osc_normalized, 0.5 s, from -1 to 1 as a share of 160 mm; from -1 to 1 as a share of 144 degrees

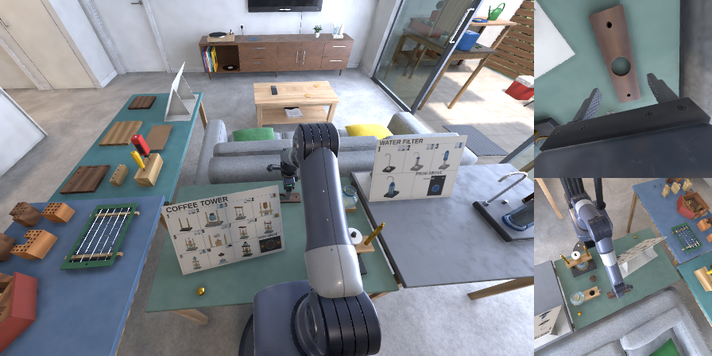R 617 5 73, 0 -1 -100, 100 -1 0, 84. Base. Camera 21 148 845, 66 -5 -75, -8 -100 0

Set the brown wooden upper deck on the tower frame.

[0.004, 0.034, -0.111, 0.000, 0.006, -0.016, -0.53, 0.000, 0.000, 0.000]
